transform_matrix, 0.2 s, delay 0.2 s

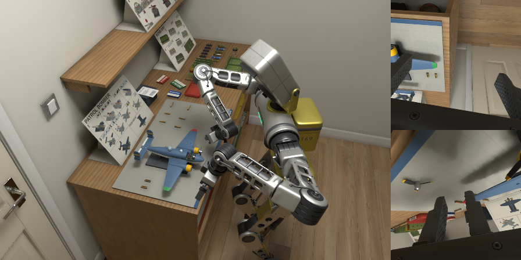R 313 -163 94, 39 -59 -70, 83 56 0, 25. L 359 281 271, 29 -17 -94, 50 86 0, 110. Base. Camera 400 1031 1228, -1 -74 -67, -100 4 -3
right matrix: -0.394 0.830 0.394 0.313 0.584 0.557 -0.590 -0.163 -0.709 -0.003 -0.705 0.094; gripper: 0.025
left matrix: -0.813 0.504 0.292 0.359 0.474 0.864 -0.170 0.281 -0.338 0.000 -0.941 0.271; gripper: 0.110
base: 0.000 0.000 0.000

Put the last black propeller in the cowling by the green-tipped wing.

right matrix: -0.038 0.998 0.046 0.289 0.644 0.060 -0.763 -0.227 -0.764 0.001 -0.645 0.067
